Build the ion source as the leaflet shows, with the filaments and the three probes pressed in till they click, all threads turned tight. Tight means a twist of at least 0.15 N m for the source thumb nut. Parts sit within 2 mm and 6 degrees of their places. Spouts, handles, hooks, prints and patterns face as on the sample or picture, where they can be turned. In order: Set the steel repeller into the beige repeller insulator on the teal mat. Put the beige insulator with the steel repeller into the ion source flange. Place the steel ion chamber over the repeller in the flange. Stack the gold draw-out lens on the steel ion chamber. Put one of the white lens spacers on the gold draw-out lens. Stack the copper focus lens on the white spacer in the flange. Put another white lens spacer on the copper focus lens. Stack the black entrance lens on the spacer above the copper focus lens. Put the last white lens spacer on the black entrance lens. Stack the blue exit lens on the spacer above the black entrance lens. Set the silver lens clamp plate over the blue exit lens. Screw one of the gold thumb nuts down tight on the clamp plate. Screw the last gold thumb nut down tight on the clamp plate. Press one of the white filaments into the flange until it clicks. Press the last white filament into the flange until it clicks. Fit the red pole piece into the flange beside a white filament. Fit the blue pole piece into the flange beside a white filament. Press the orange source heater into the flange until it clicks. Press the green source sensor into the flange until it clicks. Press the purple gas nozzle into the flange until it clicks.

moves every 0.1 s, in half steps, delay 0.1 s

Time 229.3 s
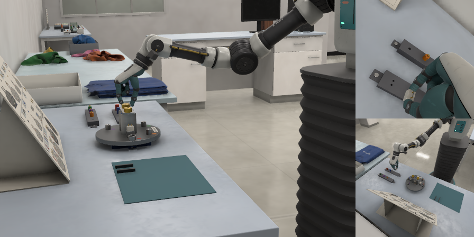C514 R454587644501600495403500477005t516533624i516561625m507545563r490542557l478541551e556549650

R514476378
R513476381
R514476378500498500500
R515476380
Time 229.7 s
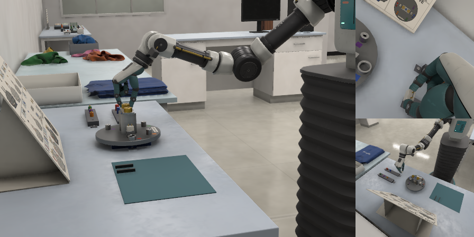C514 R456583622501600495403500476005t516533624i516561625m507545562r490542556l478542551e556554637

R513478381
R512482388
R510500415
R508518447
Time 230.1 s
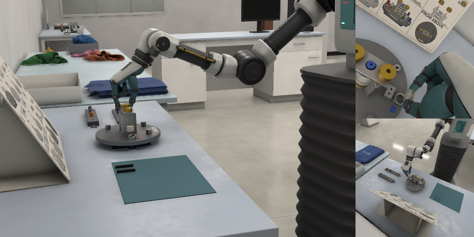C514 R458579597501600495403500476005t516533624i516561625m507545562r490542556l478542551e556554620

R504520479
R503508493498498501500
R503498501
hold
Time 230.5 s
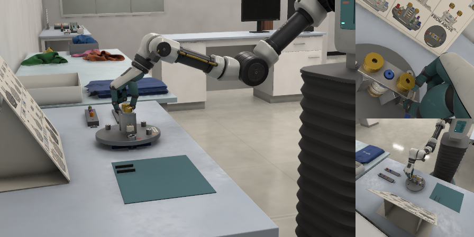C514 R458583592502600495403500475005t516533624i516561625m507545562r490542556l478542551e557554615

hold
R503500501501502502500
R504506500502504503500
R504510500
R503510498
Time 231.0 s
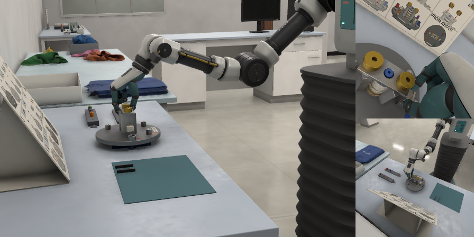C514 R458583592501600495403500476005t516533624i516561625m507545562r490542556l478542551e558555615

R502506499
hold
hold
hold
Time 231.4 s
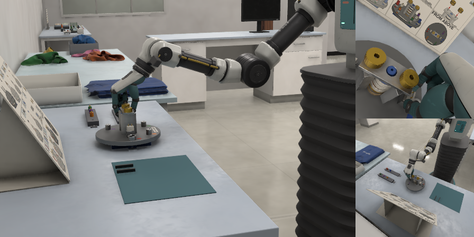C514 R458585592500600495403499477005t516533624i516561625m507545562r490542556l478542551e558556615

R504502500t504521493i503479492m500500501r500501500
R504508500t505532485i506468484l500500501
R504512500t506538480i508463479
R503516498502500499500t505538480i508462479
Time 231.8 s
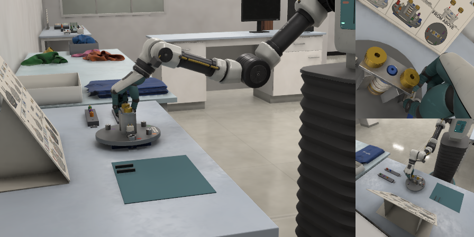C514 R458586592499600495403498477005t516533624i515561625m507545563r490543556l478542551e559556615

R503522498l501500500
R503526498i508462478
hold
R503522498
